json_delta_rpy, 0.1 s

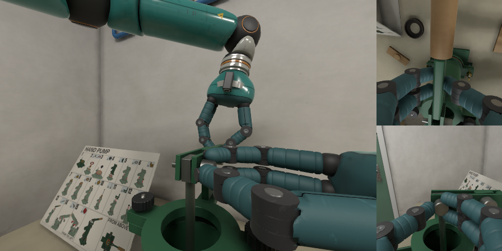R 313 66 316, 2 100 2, 100 -2 0, 6, tips 0 -13 144, 12 10 146, -12 11 146. L 451 95 316, -18 17 -97, 1 -99 -17, 5, tips 0 11 145, 12 -11 146, -12 -11 146. Base. Head 25 0. Camera 190 38 358, 91 42 0, 42 -91 0

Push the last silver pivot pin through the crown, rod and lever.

{"right": {"grip": 0.00, "thumb": {"thumb_x": 0.0, "thumb_y": -3.7, "thumb_z": 2.3}, "index": {"index_x": 0.0, "index_y": 2.3, "index_z": 1.2}, "middle": {"middle_x": 0.0, "middle_y": 2.6, "middle_z": 1.1}}, "left": {"position": {"x": 0.4, "y": -0.6, "z": -0.4}, "grip": 0.00, "thumb": {"thumb_x": 0.0, "thumb_y": 6.0, "thumb_z": 5.3}, "index": {"index_x": 0.0, "index_y": -4.6, "index_z": 3.1}, "middle": {"middle_x": 0.0, "middle_y": -4.1, "middle_z": 2.1}}}
